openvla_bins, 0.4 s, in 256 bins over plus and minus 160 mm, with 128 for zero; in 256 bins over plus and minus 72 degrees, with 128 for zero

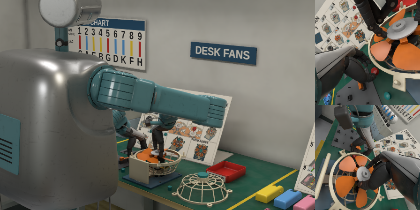R 3 175 1766, -1 97 23, -26 -23 94, 32, tips 14 14 124, 16 76 126, 6 45 63. L -85 208 1860, -1 97 23, -66 17 -73, 34, tips 15 -22 124, 24 -71 125, 6 -72 125. Base. Camera 1478, 1 -97 -23

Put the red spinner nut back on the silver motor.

128 128 128 128 128 128 94 127 120 129 128 136 129 128 128 128 128 128 128 128 128 128 98 128 128 128 128 128 128 128 128 128 128 128 128
